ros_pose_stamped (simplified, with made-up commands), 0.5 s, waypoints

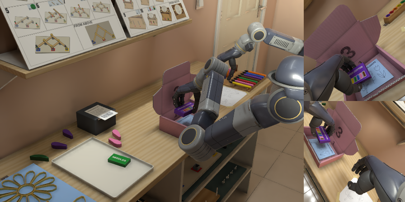R 472 -228 161, 0 0 -100, 91 41 0, 32, tips 15 24 124, 21 70 125, 4 70 125, -12 70 122, -27 73 110. L 503 13 97, 3 0 -100, -99 11 -3, 45, tips 15 -15 125, 21 -75 126, 4 -76 125, -12 -76 122, -27 -71 109. Base. Camera -114 1087 727, 54 -72 -44, -80 -60 2
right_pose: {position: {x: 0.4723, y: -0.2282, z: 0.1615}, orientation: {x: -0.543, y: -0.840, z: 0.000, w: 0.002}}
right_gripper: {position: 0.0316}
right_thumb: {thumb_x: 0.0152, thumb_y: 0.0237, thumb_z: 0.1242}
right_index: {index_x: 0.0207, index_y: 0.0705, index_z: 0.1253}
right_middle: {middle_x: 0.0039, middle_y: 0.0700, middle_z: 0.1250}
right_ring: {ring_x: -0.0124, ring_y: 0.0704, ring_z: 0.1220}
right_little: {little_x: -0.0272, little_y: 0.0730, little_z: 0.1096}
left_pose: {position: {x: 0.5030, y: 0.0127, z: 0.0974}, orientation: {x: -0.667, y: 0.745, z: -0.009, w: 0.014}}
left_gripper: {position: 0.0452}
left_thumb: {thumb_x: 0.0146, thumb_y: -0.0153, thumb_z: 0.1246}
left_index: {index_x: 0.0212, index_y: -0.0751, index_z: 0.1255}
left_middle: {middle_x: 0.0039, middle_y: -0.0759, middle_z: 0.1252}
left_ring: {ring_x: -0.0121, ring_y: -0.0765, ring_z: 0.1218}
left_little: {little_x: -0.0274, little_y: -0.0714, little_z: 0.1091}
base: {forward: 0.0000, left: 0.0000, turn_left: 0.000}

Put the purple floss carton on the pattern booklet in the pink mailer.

right_pose: {position: {x: 0.4721, y: -0.2276, z: 0.1618}, orientation: {x: -0.541, y: -0.841, z: -0.002, w: 0.001}}
right_gripper: {position: 0.0317}
right_thumb: {thumb_x: 0.0158, thumb_y: 0.0238, thumb_z: 0.1241}
right_middle: {middle_x: 0.0038, middle_y: 0.0690, middle_z: 0.1249}
right_little: {little_x: -0.0273, little_y: 0.0721, little_z: 0.1087}
left_pose: {position: {x: 0.5040, y: -0.0183, z: 0.0964}, orientation: {x: -0.687, y: 0.726, z: -0.013, w: 0.014}}
left_gripper: {position: 0.0302}
left_thumb: {thumb_x: 0.0145, thumb_y: -0.0276, thumb_z: 0.1232}
left_index: {index_x: 0.0210, index_y: -0.0681, index_z: 0.1246}
left_middle: {middle_x: 0.0040, middle_y: -0.0719, middle_z: 0.1244}
left_ring: {ring_x: -0.0127, ring_y: -0.0748, ring_z: 0.1220}
left_little: {little_x: -0.0274, little_y: -0.0712, little_z: 0.1091}
base: {forward: 0.0000, left: -0.0001, turn_left: 0.000}
